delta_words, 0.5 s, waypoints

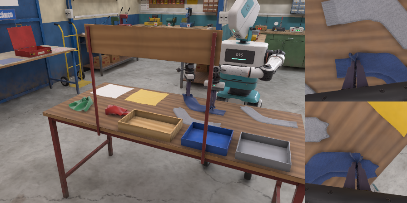R 269 662 1714, 0 100 0, -7 0 100, 6. L 406 662 1500, 0 100 0, -92 0 39, 4. Base. Camera 1523, 0 39 92, 100 0 0

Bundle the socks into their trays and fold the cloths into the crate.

R right 20 down 26 away 13 open 1 L right 20 down 26 away 13 tipaway 0 close 4 B500500500
